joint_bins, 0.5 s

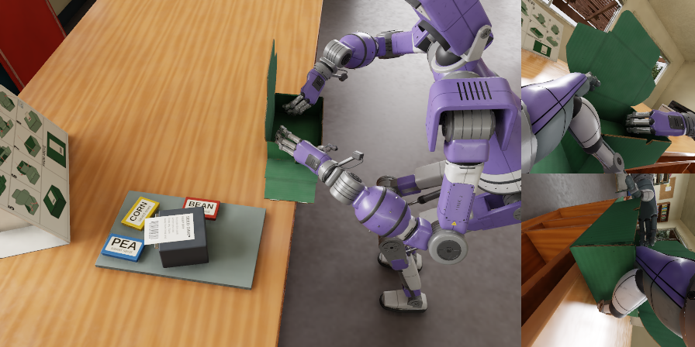R joints 63 51 -35 127 55 -51 -54, 522 -109 775, 72 3 -69, -3 100 1, 23, tips 15 27 124, 21 66 126, 4 66 125, -12 67 122. L joints 27 25 -1 126 83 -39 16, 460 69 819, 11 -96 -27, -95 -3 -30, 96, tips 15 37 105, 21 -130 107, 4 -131 108, -13 -130 105. Torso joints 256. Base. Camera 467 1089 1737, 8 -68 -73, -99 -14 2

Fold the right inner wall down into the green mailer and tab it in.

129 128 126 128 127 126 127 57 128 128 128 128 126 128 128 126 128 128 126 128 128 128 128 129 127 128 130 255 128 128 129 128 128 128 128 128 128 128 127 128 128 128 128 128
